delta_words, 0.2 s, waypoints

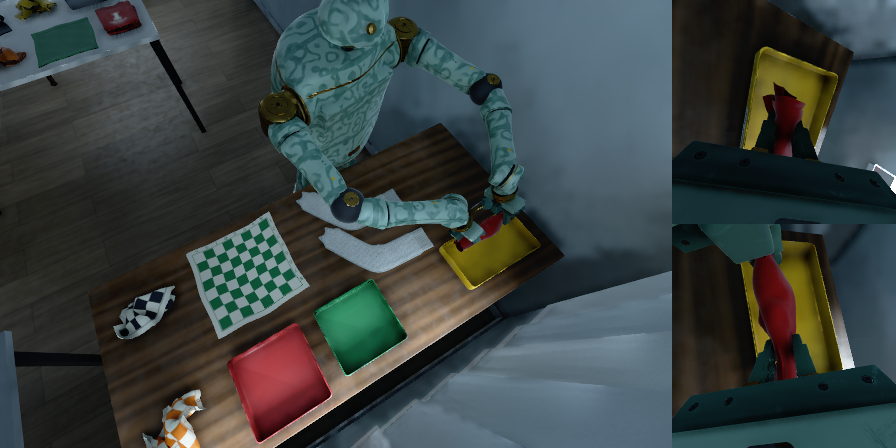R 437 902 373, 59 80 -3, 47 -37 -80, 24. L 549 904 437, 36 91 -22, 47 -38 -80, 20. Base. Camera 1005, 0 91 42, 100 0 0

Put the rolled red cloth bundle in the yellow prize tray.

R right 8 down 6 near 13 tipnear 1 tipright 1 close 7 L right 9 down 5 near 13 tipnear 1 tipright 1 close 8 B500500500
